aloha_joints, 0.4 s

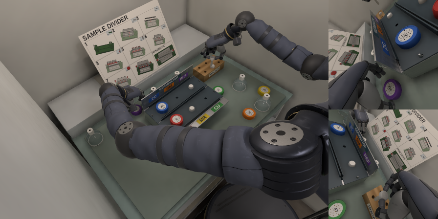R joints 43 13 -29 77 43 -76 -21, 637 -86 153, 0 0 -100, 68 73 0, 10, tips 18 29 107, 18 63 108, 7 44 63, -10 42 56, -22 41 51. L joints 62 40 -77 45 116 -52 -83, 652 322 58, 13 5 -99, -39 92 0, 68, tips 15 -5 124, 23 -88 125, 7 -88 125, -10 -40 66, -22 -39 59. Torso joints 781. Base. Camera 18 456 836, 55 -24 -80, -48 -88 -6
[1.076, 0.693, -1.348, 0.793, 2.027, -0.899, -1.457, 0.71, 0.015, -0.005, 0.124, 0.023, -0.088, 0.125, 0.007, -0.088, 0.125, -0.010, -0.040, 0.066, -0.022, -0.039, 0.059, 0.752, 0.227, -0.497, 1.342, 0.754, -1.321, -0.370, 0.10, 0.018, 0.029, 0.107, 0.018, 0.063, 0.108, 0.007, 0.044, 0.063, -0.010, 0.042, 0.056, -0.022, 0.041, 0.051, 0.781, 0.000, 0.000, 0.000]

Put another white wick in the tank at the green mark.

[1.078, 0.693, -1.348, 0.792, 2.025, -0.900, -1.457, 0.71, 0.015, -0.005, 0.124, 0.023, -0.089, 0.125, 0.007, -0.088, 0.125, -0.010, -0.040, 0.066, -0.021, -0.039, 0.059, 0.719, 0.222, -0.600, 1.476, 0.882, -1.388, -0.478, 0.00, 0.017, 0.033, 0.104, 0.019, 0.057, 0.105, 0.007, 0.044, 0.063, -0.010, 0.043, 0.056, -0.021, 0.042, 0.051, 0.780, 0.000, 0.000, 0.000]
